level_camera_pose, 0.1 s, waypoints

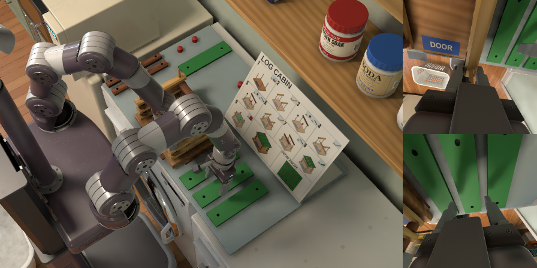R 3 1624 777, -14 99 -10, 57 0 -82, 68. L -149 1552 890, 0 100 0, 57 0 -82, 32. Base. Camera 1694, -2 86 51, 100 3 0
R501906444486599490557500418068 L463888472500600500557500418032 B500500500

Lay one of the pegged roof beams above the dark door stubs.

L462867474500600501557501418032
